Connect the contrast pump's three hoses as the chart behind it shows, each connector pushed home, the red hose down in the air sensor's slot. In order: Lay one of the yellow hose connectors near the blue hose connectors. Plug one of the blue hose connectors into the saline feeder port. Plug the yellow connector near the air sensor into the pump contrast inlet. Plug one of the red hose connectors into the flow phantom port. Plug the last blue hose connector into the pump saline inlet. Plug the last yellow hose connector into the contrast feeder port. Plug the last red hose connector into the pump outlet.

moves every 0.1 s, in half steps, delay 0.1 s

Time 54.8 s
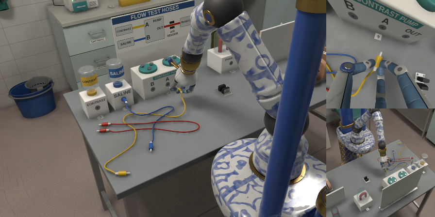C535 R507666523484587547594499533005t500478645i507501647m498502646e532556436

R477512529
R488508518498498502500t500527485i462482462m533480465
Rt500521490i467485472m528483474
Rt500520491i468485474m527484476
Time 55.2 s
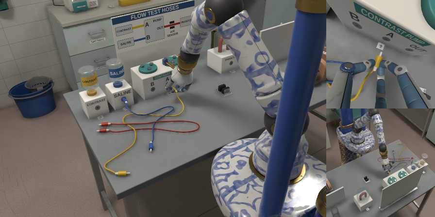C535 R503667527482587546593500537005t500478645i507501647m498502646e532558441

Ri468485473
R500500502t500521490
R498500510502498500500
R493500520502494502500
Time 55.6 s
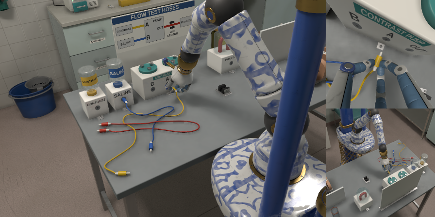C535 R503667528481587546593500538006t500477645i508500647m498502646e532558441

R489500526502492502500
R487502530502492500500
R487500526502494500500
R489500522
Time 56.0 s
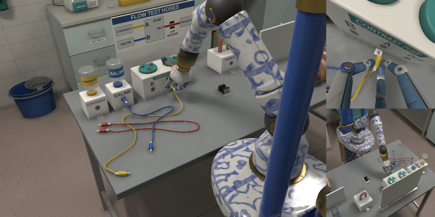C535 R501668534478586546591500542006t500477645i508500647m498502646e533560446

R492500518
R492498514
R494498510
R494498512t500523489i467484471m529483473
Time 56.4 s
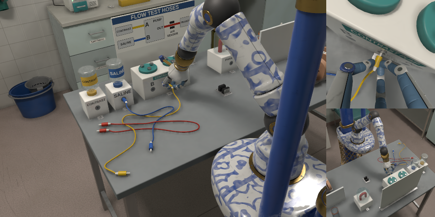C535 R499668536478586546590500543006t500477645i507501647m498502646e532562447

R494500514t500525486i464483466m531481468
R494500516t500528484i461481461m534480463
R494500516502500502500t500529483i460481459m535479461
R494500518
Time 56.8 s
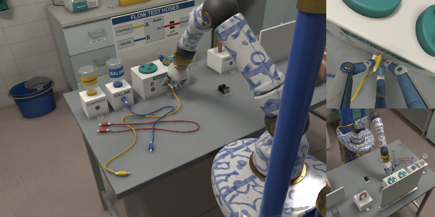C535 R499668538478586546590500543005t500478645i507501647m498502646e531563448

R493500520
R491502520
R494500518
hold
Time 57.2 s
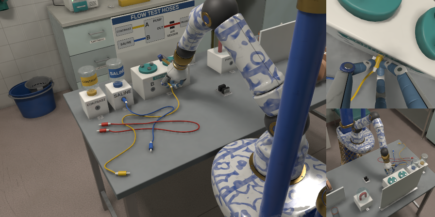C535 R498668539477586546590501544005t500478644i506501647m497502646e531564449

R498498510
R500500506
R502500500
R504498496
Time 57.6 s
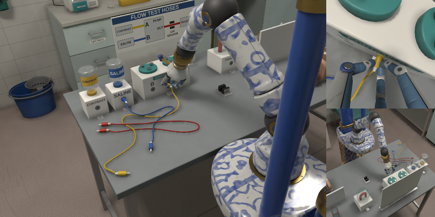C535 R498668538477586546590500543005t500478644i507501647m498502646e531563449

R504498496
hold
hold
Rt500494499i491498495m505497496
Rt500483499i500503499m495502501
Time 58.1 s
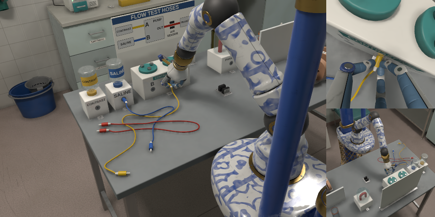C535 R498668538477585547590500543005t500478644i507501647m498502646e532563449

Rt500484498
Rt500486499
Rt500499502
Rt500504503
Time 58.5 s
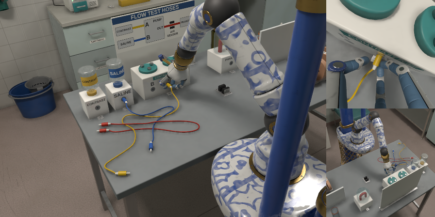C535 R499667538477585547590500543022t500460643i508503647m493504647e532562448

R500500500t500506503
hold
hold
hold
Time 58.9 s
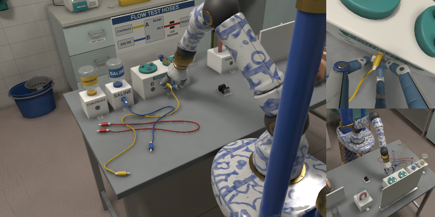C535 R499668538477585547590500543018t500466647i507504647m492504647e532562448

hold
R504484490
R507470478500496498500
R495460462498488498500
R477462455498480498500
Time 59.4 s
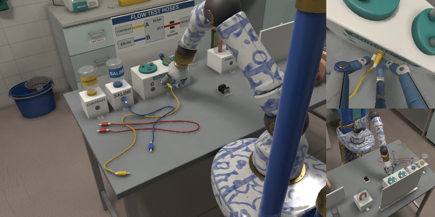C535 R499663535477586546589500545018t500466647i507504647m492504647e534559444

R455474453498472500500
R441486454498466500500
R435496456498464500500
R433498454500462500500
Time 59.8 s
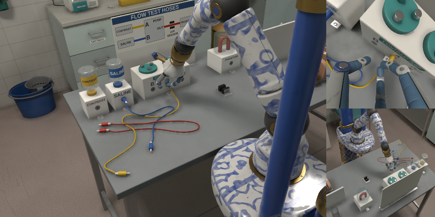C535 R489659525469586540578500563018t500466647i507504647m492504647e536556441

R433498454500462500500
R433498456500462502500
R433500456500462502500
R433500456500462502500
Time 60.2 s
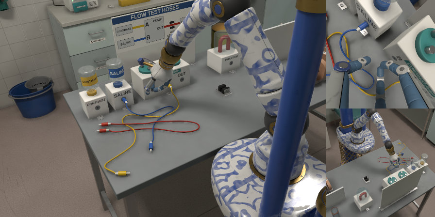C535 R475659515459586530558499581018t500466647i507504647m492504647e537557442

R431500454500462500500
R431500456498462500500
R433500454498464500500
R433500456500464502500
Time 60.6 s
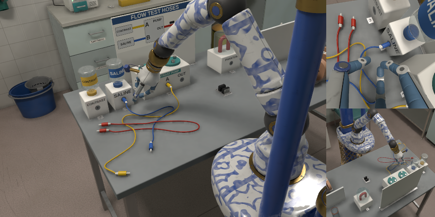C535 R460659506453587517534500594018t500466647i507504647m492504647e533559444

R431508454500462502500
R431514456500462500500
R435522458498466500500
R443524462498468500500
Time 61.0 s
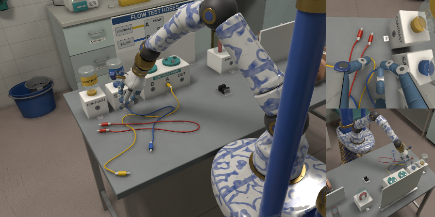C535 R445661496450587505508499600018t500466647i507504647m492504647e527565448

R457520473500476502500
R472512483500486502500
R486506490500492500500
hold
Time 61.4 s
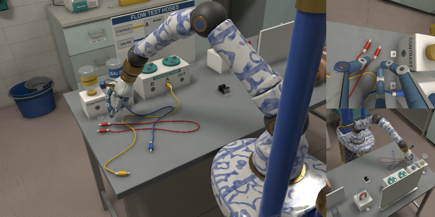C535 R437665490450587496493500600018t500466647i507504647m492504647e524569450

hold
hold
hold
R492508500
R482516500
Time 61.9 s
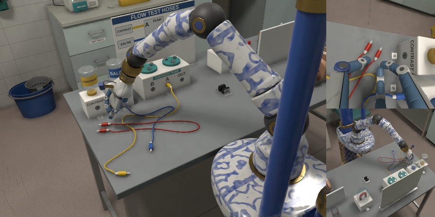C535 R437665490450587496492500600018t500466647i507504647m492504647e523570450

R474528499500502502500
R472536501
R482540500
R492536500500500500500
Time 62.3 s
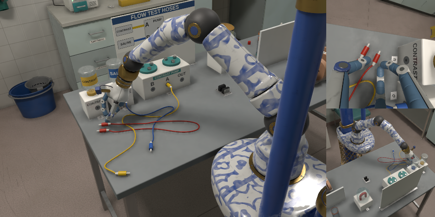C535 R432672490450586496492500600018t500466647i507504647m492504647e519576452

R498526500
R500518500
R500510500
hold
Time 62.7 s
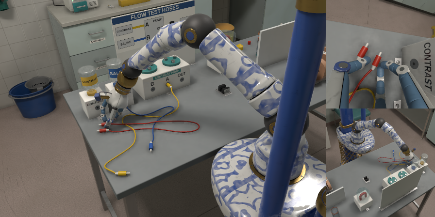C535 R431677490450586496493500600017t500466647i508504647m493504646e518578453

Rm499501500
hold
Rm498502501
R500504500m497502502
R500506500m496502503
hold
Rm494503504
Rm492504505
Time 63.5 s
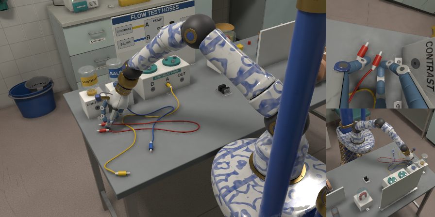C535 R431677490450586497493500600017t500466647i508504647m495503646e518578453

Rm491504505
Rt500503500i497499500m501499501
R498508498t500505500i495498500m502499500
Rt500505500
Rt500505500
R500508500t500505500
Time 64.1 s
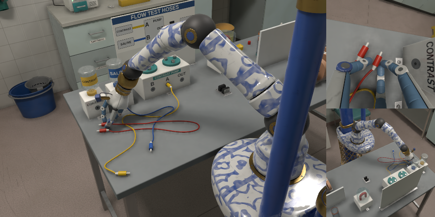C535 R431677490450586496492500600013t500471647i508503649m496503646e518578453

Rt500505500
Rt500505500
Rt500505500
Rt500506500
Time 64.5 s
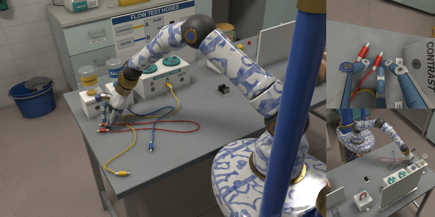C535 R431677490449586496492500600010t500474647i508503649m496503646e518578454

Rt500507497i486494492m508495495
Rt500519490i471485478m522486482
Rt500530483i461479462m533480466
Rt500531481i459479457m535480462
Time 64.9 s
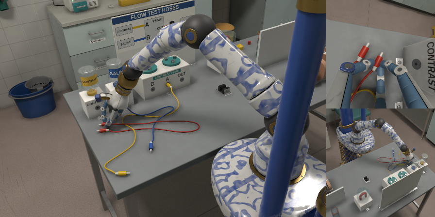C535 R431677490449586496492500600006t500477645i506501648m497501645e518578454

R500504502t500530482i460480458
R502488500
R504468498
R510446492500508500500t500527485i462481462m533481467
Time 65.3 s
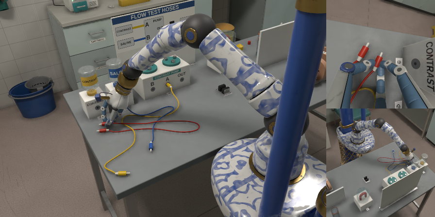C535 R431675490450586496493500600005t500478645i506501648m497502645e519576452

R518438490500520500500t500522489i467484471m527484475
R530444489500538498500t500521490i468484473m526485477
R542454487500556498500t500522489i467483470m528484474
R550456485500570498500t500526487i464482466m531482470
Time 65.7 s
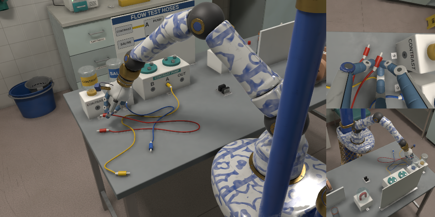C535 R436664488450586506512500599006t500477645i507501648m497502645e522568445

R556454486500580498500t500529484i461480460m533481465
R556452484500584498500t500530483i460480458m534480463
R554452483502584498500e484488358
R554450487502584498500e478508359
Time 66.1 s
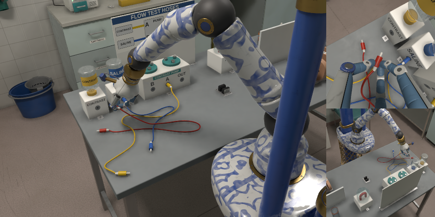C535 R449654485463587533568501573005t500478645i506501648m497502645e523557416

R554452489502586498500
R554464497502586498500
R554478507502584496500
R554490517502584496500
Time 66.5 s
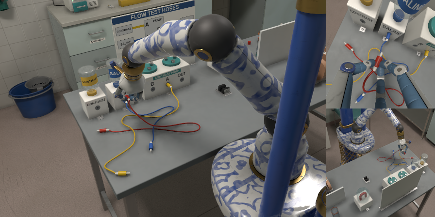C535 R461646485488587548598501521005t500478645i506501648m497502645e517564395

R555496524502584498500
R555500528502586498500
R555500528500584498500
R555502530500584498500
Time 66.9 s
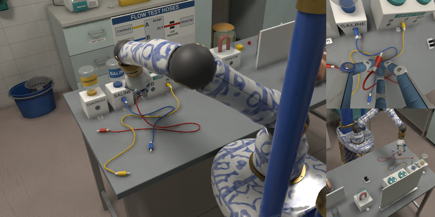C535 R474646490518587546592501462005t500478645i506501648m497502645e505576393

R561504534500580498500
R569512546500566498500e459554553
R580522556498550498500e466546557
R586528562498536498500t500527485i462481462m532481467
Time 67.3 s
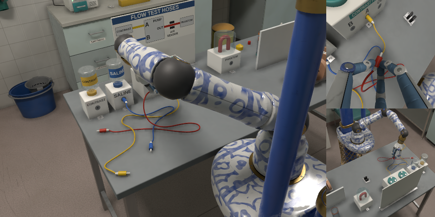C535 R489648498538587532564500423005t500478645i506501648m497502645e497587403

R590530564500528500500t500522489i467484471m527484475
R588532564502524500500m528484475
R588532564500524500500t500525486i464482465m531482470
R590532562500520500500t500528484i461480460m533481465
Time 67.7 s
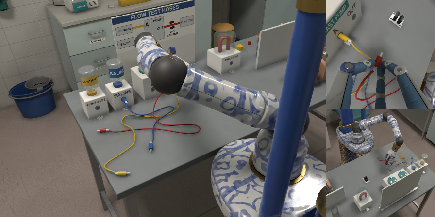C535 R508655512544587523547500412005t500478645i507501648m497502645e496590418

R593532555500516500500t500530483i460480458m534480463
R595530547502510500500
R597530541502506500500
R597530537
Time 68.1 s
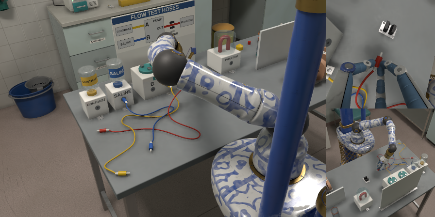C535 R525661521545587520540500408005t500478645i506501648m497502645e497591427

R597528535500502500500
R595524535
R593520537
R589512540
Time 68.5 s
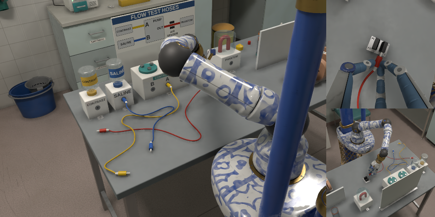C535 R548667529546587518538499408005t500478645i506501648m497502645e502591441

R585506544t500529483
R581502544
R575502542502500500500
R559502534t500527485i462481462m532481467
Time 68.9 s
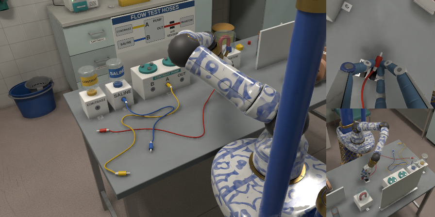C535 R564669537546587518538499408005t500478645i506501648m497502645e507590451

R543502523t500522489i467484471m528484475
R522498511i467484472m527484476
R508498504t500521490i468484473m526485477
hold
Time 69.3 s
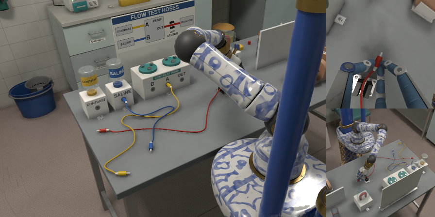C535 R571669542546587519538500408005t500478645i507501648m497502645e512590458

hold
R504508500
R510514502
R510522504
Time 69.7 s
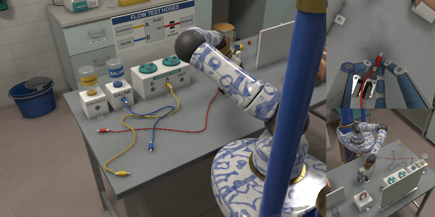C535 R572670542546587519538500408006t500478645i507501648m497502645e513591459

R506526502
R502524500
R502520500e494518504
Re494514502
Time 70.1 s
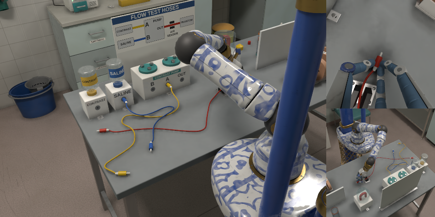C535 R573675542546587519538500408006t500478645i507501648m497502645e512594460

hold
R500500500
hold
R502500502500498498500
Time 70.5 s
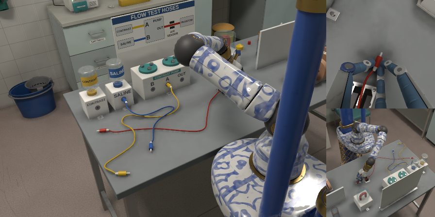C535 R573676542546587519538500408006t500478645i507501648m497502645e512595460

R512498508500494498500
R524498515500488500500
R537498525500482500500
R547498533500474500500
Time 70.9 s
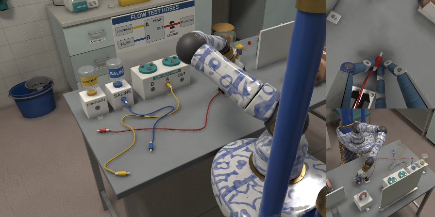C535 R578676545545586522545500411006t500478645i507501648m497502645e515593463

R547498541500462500500
R543498545500450502500t500523488i466484470m528484474
R539498549500438502500t500526486i464482465m531482470
R537498553500428502500t500528484i461480460m533481465
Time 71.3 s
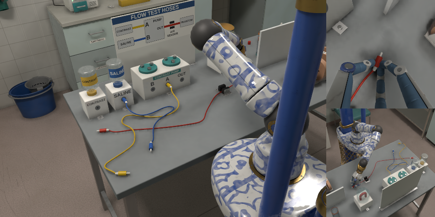C535 R587676555535587535573499431005t500478645i507501648m497502645e531583470

R536498557502422502500t500530483i460480458m534480463
R534494561502420502500
R530490559502422502500
R521488551502424502500
